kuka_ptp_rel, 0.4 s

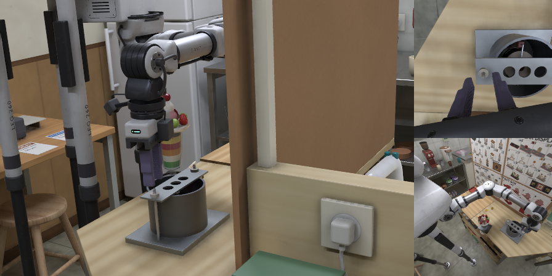R joints 20 101 92 81 79 89 -106, 527 -515 147, 0 -1 -100, -9 100 -1, 30. Torso joints 668. Base. Camera 1065 -1463 551, -39 87 -29, 92 39 -6

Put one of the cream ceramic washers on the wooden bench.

PTP_REL {A1 0.15, A2 -1.39, A3 1.67, A4 0.58, A5 1.48, A6 -1.47, A7 -0.22}
